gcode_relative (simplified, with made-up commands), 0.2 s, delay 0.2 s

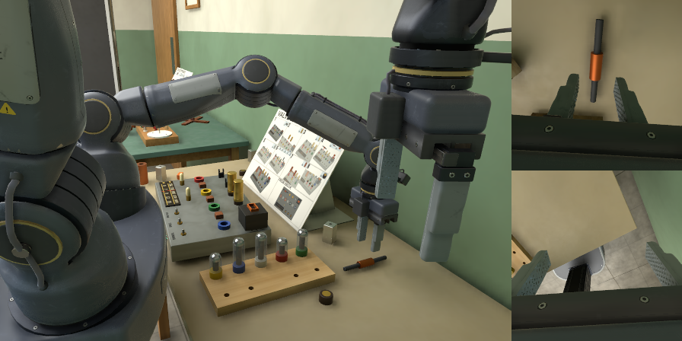R 421 -338 374, 0 1 -100, -21 -98 0, 110. L 640 68 72, 0 0 -100, 18 -98 0, 40. Base. Camera 205 -620 538, 21 91 -35, 97 -22 1

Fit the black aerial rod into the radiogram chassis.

T2 G91 G1 X-0.1 Y0.7 Z-29.0 A0.5 B-0.1 C0.5 S39.8
